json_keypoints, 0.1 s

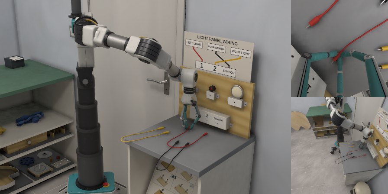R 549 -266 10, 1 -1 -100, -93 38 -1, 7, tips 0 -13 198, 6 5 197, -6 5 197. Base. Camera 101 -2185 927, 10 93 -35, 99 -11 0
{"arm": {"points": [548.0, -265.1, 129.9, 561.4, -271.1, 10.0, 536.8, -261.0, 9.7], "thumb": [0.0, -13.0, 197.9], "index": [6.4, 5.2, 197.1], "middle": [-5.8, 5.1, 196.8]}, "base": [0.0, 0.0, 0.000]}

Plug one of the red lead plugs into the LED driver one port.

{"arm": {"points": [547.2, -265.0, 127.1, 556.8, -269.5, 7.1, 538.3, -261.9, 7.0], "thumb": [0.0, -5.0, 194.9], "index": [0.4, -0.8, 194.1], "middle": [-0.8, -1.9, 193.8]}, "base": [0.1, 0.0, 0.000]}
